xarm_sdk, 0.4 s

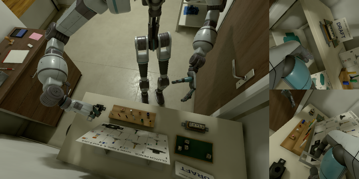R 454 -452 111, 9 3 -100, 40 91 7, 16, tips 24 32 133, 26 83 135, 9 55 79. L 327 121 14, 36 -92 -15, -79 -38 47, 119, tips 21 14 152, 30 -130 154, 6 -130 154. Base. Camera 725 -146 890, -46 -4 -89, 10 99 -10
right.set_servo_cartesian([453.6, -452.0, 110.6, 176.1, 3.8, 155.9])
right.set_gripper_position(117)
right.move_thumb(24.3, 32.3, 133.3)
right.move_index(25.9, 82.6, 135.4)
right.move_middle(8.6, 55.5, 79.0)
left.set_servo_cartesian([327.0, 120.8, 13.6, 107.1, -60.2, 6.2])
left.set_gripper_position(850)
left.move_thumb(21.4, 13.5, 151.9)
left.move_index(29.9, -129.6, 153.6)
left.move_middle(5.8, -130.1, 154.5)
base.move(0.0, 0.0, 0.0)

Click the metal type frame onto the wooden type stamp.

right.set_servo_cartesian([441.3, -362.2, 147.7, 165.3, 12.0, 139.4])
right.set_gripper_position(7)
right.move_thumb(24.4, 36.2, 131.7)
right.move_index(26.6, 77.2, 133.7)
right.move_middle(8.6, 55.5, 78.9)
left.set_servo_cartesian([327.0, 120.7, 13.9, 107.1, -60.3, 6.2])
left.move_index(29.9, -129.5, 153.6)
base.move(-0.1, 0.0, 0.0)
